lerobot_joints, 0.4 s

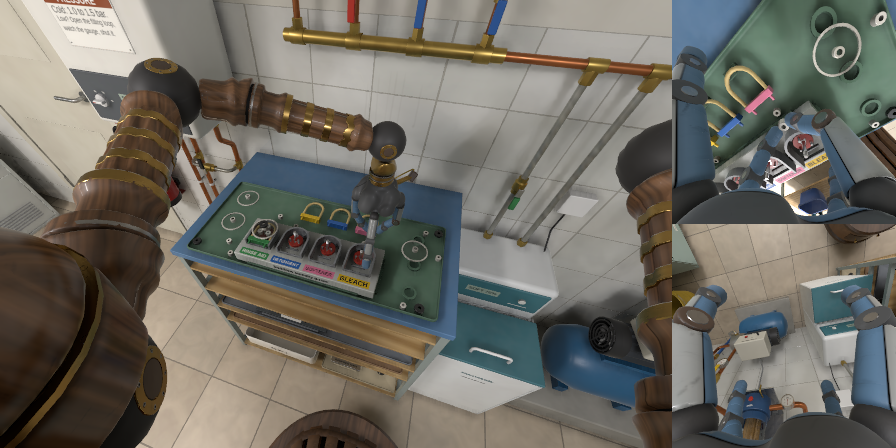R joints 1 96 83 95 -96 -97 -130, 516 -706 259, 0 0 -100, 84 54 0, 195, tips 0 -110 179, 109 0 179, 0 109 179, -109 0 179. L joints 34 98 -105 107 -87 73 -14, 645 87 96, 1 0 -100, 8 -100 0, 12, tips 0 15 179, 130 0 170, 0 -16 179, -130 0 170. Torso joints 346. Base. Camera 113 23 709, 63 21 -75, 32 -95 0
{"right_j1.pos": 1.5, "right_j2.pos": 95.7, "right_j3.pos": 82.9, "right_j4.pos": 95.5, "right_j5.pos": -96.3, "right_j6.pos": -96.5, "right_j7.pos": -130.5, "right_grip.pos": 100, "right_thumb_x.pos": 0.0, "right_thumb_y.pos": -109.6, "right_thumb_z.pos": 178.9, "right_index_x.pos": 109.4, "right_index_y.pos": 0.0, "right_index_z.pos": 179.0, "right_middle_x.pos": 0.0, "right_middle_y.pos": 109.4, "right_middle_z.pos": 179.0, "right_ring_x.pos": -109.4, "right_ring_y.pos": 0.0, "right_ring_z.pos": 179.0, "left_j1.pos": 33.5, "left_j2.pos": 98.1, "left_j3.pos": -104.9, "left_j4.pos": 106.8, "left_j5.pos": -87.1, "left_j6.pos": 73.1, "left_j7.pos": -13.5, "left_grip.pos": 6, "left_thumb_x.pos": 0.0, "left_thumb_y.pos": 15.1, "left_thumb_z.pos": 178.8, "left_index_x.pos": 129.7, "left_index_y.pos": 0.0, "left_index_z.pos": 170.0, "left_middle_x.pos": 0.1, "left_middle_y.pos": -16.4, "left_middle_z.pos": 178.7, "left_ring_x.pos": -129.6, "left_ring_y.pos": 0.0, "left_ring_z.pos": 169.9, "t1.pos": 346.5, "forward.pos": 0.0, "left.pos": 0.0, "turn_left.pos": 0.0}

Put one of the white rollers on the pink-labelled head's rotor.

{"right_j1.pos": 1.5, "right_j2.pos": 95.7, "right_j3.pos": 82.9, "right_j4.pos": 95.4, "right_j5.pos": -96.2, "right_j6.pos": -96.5, "right_j7.pos": -130.4, "right_grip.pos": 100, "right_thumb_x.pos": 0.0, "right_thumb_y.pos": -109.6, "right_thumb_z.pos": 178.9, "right_index_x.pos": 109.4, "right_index_y.pos": 0.0, "right_index_z.pos": 179.0, "right_middle_x.pos": 0.0, "right_middle_y.pos": 109.4, "right_middle_z.pos": 179.0, "right_ring_x.pos": -109.4, "right_ring_y.pos": 0.0, "right_ring_z.pos": 179.0, "left_j1.pos": 45.2, "left_j2.pos": 100.0, "left_j3.pos": -105.1, "left_j4.pos": 116.8, "left_j5.pos": -87.6, "left_j6.pos": 72.0, "left_j7.pos": -18.6, "left_grip.pos": 0, "left_thumb_x.pos": 0.0, "left_thumb_y.pos": 11.6, "left_thumb_z.pos": 177.3, "left_index_x.pos": 129.4, "left_index_y.pos": 0.0, "left_index_z.pos": 170.2, "left_middle_x.pos": -0.1, "left_middle_y.pos": -11.0, "left_middle_z.pos": 176.1, "left_ring_x.pos": -130.2, "left_ring_y.pos": 0.0, "left_ring_z.pos": 169.4, "t1.pos": 346.5, "forward.pos": -0.1, "left.pos": 0.2, "turn_left.pos": 0.0}
